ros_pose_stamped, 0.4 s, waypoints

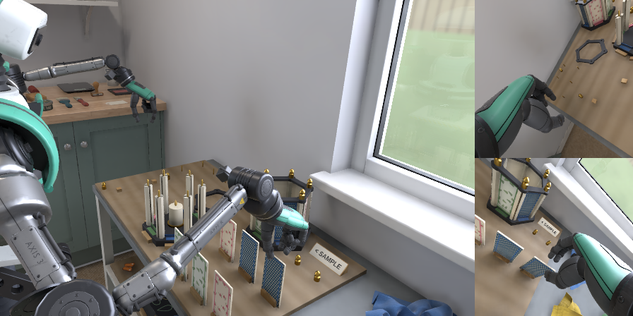R 533 -344 155, 0 1 -100, 99 16 0, 24, tips 15 27 125, 24 67 125, 6 66 125, -10 41 66, -21 39 60. L 471 423 238, 0 0 -100, -88 48 0, 20, tips 15 -22 124, 15 -72 125, 6 -43 74, -9 -40 66, -22 -39 59. Base. Camera 119 -873 637, 46 80 -38, 87 -48 4
right_pose: {position: {x: 0.5332, y: -0.3440, z: 0.1547}, orientation: {x: -0.647, y: -0.762, z: -0.004, w: 0.004}}
right_gripper: {position: 0.0241}
right_thumb: {thumb_x: 0.0151, thumb_y: 0.0274, thumb_z: 0.1245}
right_index: {index_x: 0.0237, index_y: 0.0666, index_z: 0.1255}
right_middle: {middle_x: 0.0065, middle_y: 0.0662, middle_z: 0.1252}
right_ring: {ring_x: -0.0098, ring_y: 0.0407, ring_z: 0.0662}
right_little: {little_x: -0.0215, little_y: 0.0392, little_z: 0.0599}
left_pose: {position: {x: 0.4712, y: 0.4226, z: 0.2384}, orientation: {x: 0.510, y: -0.860, z: -0.001, w: 0.002}}
left_gripper: {position: 0.0199}
left_thumb: {thumb_x: 0.0152, thumb_y: -0.0225, thumb_z: 0.1245}
left_index: {index_x: 0.0149, index_y: -0.0718, index_z: 0.1253}
left_middle: {middle_x: 0.0061, middle_y: -0.0430, middle_z: 0.0743}
left_ring: {ring_x: -0.0095, ring_y: -0.0403, ring_z: 0.0660}
left_little: {little_x: -0.0216, little_y: -0.0387, little_z: 0.0595}
base: {forward: 0.0000, left: 0.0000, turn_left: 0.000}

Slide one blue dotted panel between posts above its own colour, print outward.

right_pose: {position: {x: 0.5338, y: -0.3439, z: 0.1534}, orientation: {x: -0.649, y: -0.761, z: -0.003, w: 0.004}}
right_thumb: {thumb_x: 0.0153, thumb_y: 0.0272, thumb_z: 0.1245}
right_index: {index_x: 0.0237, index_y: 0.0664, index_z: 0.1251}
right_middle: {middle_x: 0.0064, middle_y: 0.0661, middle_z: 0.1254}
right_ring: {ring_x: -0.0098, ring_y: 0.0408, ring_z: 0.0658}
right_little: {little_x: -0.0212, little_y: 0.0390, little_z: 0.0597}
left_pose: {position: {x: 0.4712, y: 0.4234, z: 0.2379}, orientation: {x: 0.508, y: -0.861, z: -0.003, w: 0.002}}
left_gripper: {position: 0.0196}
left_thumb: {thumb_x: 0.0154, thumb_y: -0.0231, thumb_z: 0.1245}
left_index: {index_x: 0.0147, index_y: -0.0715, index_z: 0.1253}
left_middle: {middle_x: 0.0061, middle_y: -0.0432, middle_z: 0.0741}
left_ring: {ring_x: -0.0095, ring_y: -0.0405, ring_z: 0.0660}
left_little: {little_x: -0.0214, little_y: -0.0386, little_z: 0.0594}
base: {forward: -0.0001, left: 0.0001, turn_left: 0.000}
